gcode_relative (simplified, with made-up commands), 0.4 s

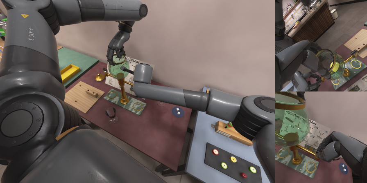R 504 283 305, -3 31 -95, 100 9 -1, 6, tips 18 34 124, 24 56 124, 6 57 125, -14 43 56. L 494 404 431, 0 0 -100, 100 -6 0, 84, tips 18 7 124, 28 -95 125, 6 -93 125, -13 -42 57. Camera 115 40 781, 53 33 -78, 53 -85 0

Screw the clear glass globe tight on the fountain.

T1 G91 G1 X0.0 Y0.0 Z0.0 A0.0 B0.0 C0.0 S0.0
T2 G91 G1 X0.0 Y0.0 Z0.0 A0.0 B0.0 C0.0 S87.8
T2 M100 (thumb) 1.4 13.9 -3.3
T2 M100 (index) 0.0 -9.5 -1.0
T2 M100 (middle) 0.0 -7.6 0.2
